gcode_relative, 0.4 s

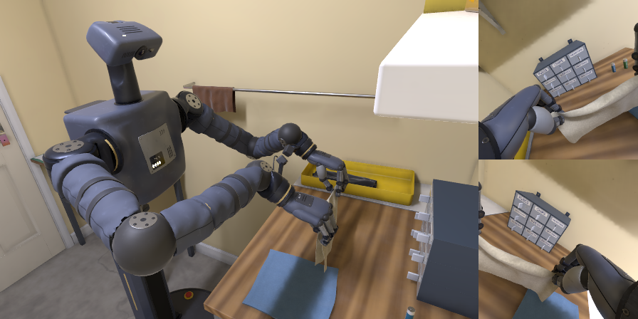R 601 -15 280, 26 13 -96, 96 -6 26, 0, tips 13 41 124, 21 51 126, 3 50 125, -12 50 120, -28 60 109. L 604 176 281, 26 -14 -96, -97 -2 -26, 0, tips 14 -41 124, 19 -53 126, 4 -51 125, -12 -49 120, -27 -50 108. Base. Camera 670 -590 768, -40 81 -44, 91 41 -8

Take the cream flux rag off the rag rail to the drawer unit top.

T1 G91 G1 X20.2 Y58.2 Z-6.6 A0.1 B-0.5 C-2.6 S0.0
T2 G91 G1 X31.8 Y60.1 Z-5.9 A-0.3 B-0.6 C-2.7 S0.0
